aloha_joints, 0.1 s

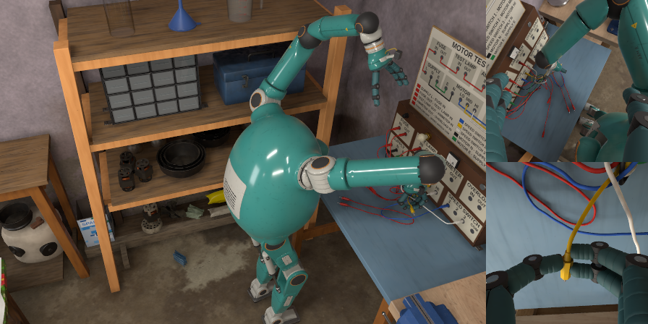R joints 117 69 -122 109 102 -64 61, 434 -293 101, -3 -14 -99, 99 -14 -1, 4, tips 0 -12 129, 12 9 131, -12 10 131. L joints 159 31 -75 65 -46 85 -79, 284 -174 611, 26 -46 -85, -93 -34 -11, 126, tips 0 75 145, 12 -74 147, -12 -74 147. Torso joints 477. Base. Camera -621 -1097 1350, 29 70 -66, 92 -38 0
[2.771, 0.549, -1.312, 1.140, -0.809, 1.480, -1.377, 1.00, 0.000, 0.075, 0.145, 0.012, -0.074, 0.147, -0.012, -0.074, 0.147, 2.039, 1.206, -2.127, 1.898, 1.777, -1.108, 1.057, 0.03, 0.000, -0.012, 0.129, 0.012, 0.009, 0.131, -0.012, 0.010, 0.131, 0.477, 0.000, 0.000, 0.000]

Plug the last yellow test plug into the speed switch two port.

[2.765, 0.549, -1.313, 1.142, -0.809, 1.477, -1.379, 1.00, 0.000, 0.075, 0.145, 0.012, -0.074, 0.147, -0.012, -0.074, 0.147, 2.013, 1.210, -2.119, 1.861, 1.689, -1.115, 0.658, 0.00, 0.000, 0.002, 0.119, 0.012, -0.004, 0.123, -0.012, -0.004, 0.123, 0.478, 0.000, 0.000, 0.000]
